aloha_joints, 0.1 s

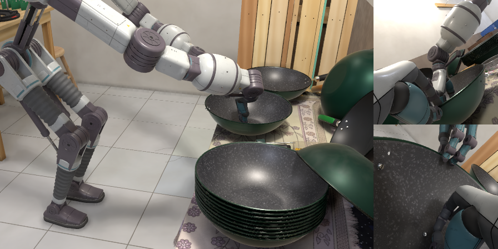R joints 89 7 -79 41 104 -58 -91, 815 92 564, 10 5 -99, -27 96 2, 0, tips 24 47 133, 28 66 135, 9 55 83. L joints 42 51 -41 97 -22 13 66, 699 195 656, 49 -46 -74, -54 51 -67, 0, tips 23 -55 151, 30 -72 153, 6 -73 154. Torso joints 393. Base. Camera 923 -1478 1347, -20 87 -46, 97 23 2
[0.734, 0.885, -0.713, 1.685, -0.381, 0.225, 1.156, 0.00, 0.023, -0.055, 0.151, 0.030, -0.072, 0.153, 0.006, -0.073, 0.154, 1.546, 0.126, -1.382, 0.720, 1.820, -1.007, -1.586, 0.00, 0.024, 0.047, 0.133, 0.028, 0.066, 0.135, 0.009, 0.055, 0.083, 0.393, 0.000, 0.000, 0.000]

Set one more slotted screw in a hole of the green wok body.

[0.733, 0.884, -0.711, 1.685, -0.381, 0.227, 1.154, 0.00, 0.025, -0.072, 0.143, 0.029, -0.057, 0.147, 0.007, -0.069, 0.152, 1.536, 0.170, -1.386, 0.803, 1.787, -0.924, -1.435, 0.00, 0.024, 0.048, 0.132, 0.028, 0.064, 0.134, 0.009, 0.055, 0.083, 0.393, 0.000, 0.000, 0.000]
